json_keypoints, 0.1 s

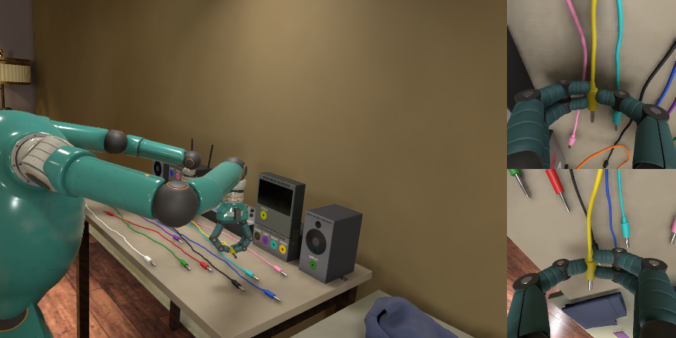R 432 -403 88, -4 -13 -99, 95 -31 0, 5, tips 0 -13 129, 12 9 130, -12 10 130. L 569 89 16, -1 14 -99, -100 4 2, 6, tips 0 13 130, 12 -9 129, -12 -10 131. Base. Camera -195 -1177 554, 65 73 -22, 76 -64 9
{"right": {"points": [436.7, -387.7, 206.9, 420.3, -399.1, 87.9, 444.5, -406.8, 88.0], "thumb": [0.0, -13.1, 128.5], "index": [11.5, 8.9, 130.0], "middle": [-11.5, 9.9, 130.3]}, "left": {"points": [570.5, 72.2, 134.7, 556.3, 89.6, 16.2, 581.8, 88.6, 15.7], "thumb": [0.0, 13.0, 129.7], "index": [11.5, -9.2, 129.2], "middle": [-11.5, -10.1, 131.1]}, "base": [0.0, 0.0, 0.000]}

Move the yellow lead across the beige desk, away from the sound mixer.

{"right": {"points": [420.8, -402.1, 224.9, 407.3, -415.3, 105.9, 426.7, -420.0, 105.9], "thumb": [0.0, 2.5, 118.2], "index": [11.5, -4.4, 121.9], "middle": [-11.5, -4.0, 121.7]}, "left": {"points": [557.2, 61.3, 165.8, 545.7, 78.6, 47.2, 565.6, 77.8, 46.8], "thumb": [0.0, 0.0, 121.7], "index": [11.5, -0.2, 125.2], "middle": [-11.5, 3.9, 124.1]}, "base": [0.0, -0.1, 0.000]}
